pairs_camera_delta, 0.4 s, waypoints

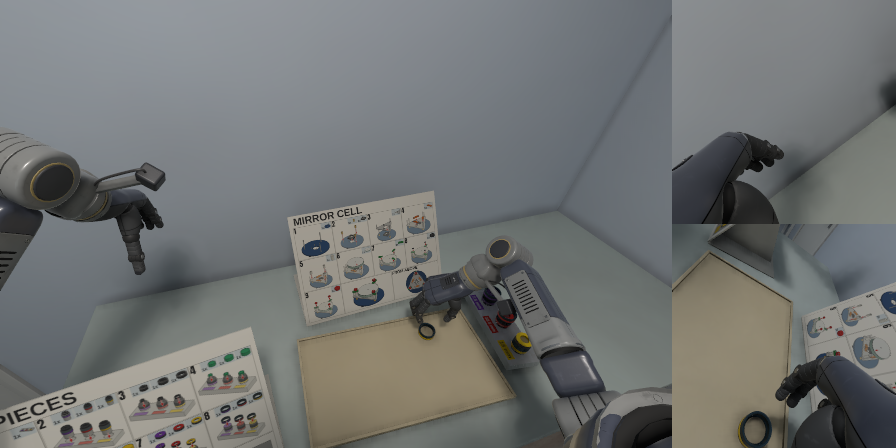R 242 231 729, 0 78 63, -100 -4 6, 50, tips 15 14 125, 23 79 126, 7 80 125, -10 40 66, -21 39 59. L -332 34 519, 0 78 63, 24 61 -76, 96, tips 15 12 123, 21 -106 124, 4 -106 125, -13 -107 122, -28 -104 102. Base. Camera 717, 0 -78 -63

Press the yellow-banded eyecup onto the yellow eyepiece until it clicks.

R: position x=-6 y=+25 z=+20 rotation rx=+0.1 ry=+0.0 rz=+0.2 grip=+1 thumb thumb_x=+0 thumb_y=+0 thumb_z=+0 index index_x=+0 index_y=+0 index_z=+0 middle middle_x=+0 middle_y=+0 middle_z=+1 ring ring_x=+0 ring_y=+1 ring_z=-1 little little_x=+0 little_y=+0 little_z=+0 | L: position x=+0 y=+0 z=+1 rotation rx=+0.1 ry=+0.0 rz=+0.0 | base forward=+0 left=+0 turn_left=+0.0
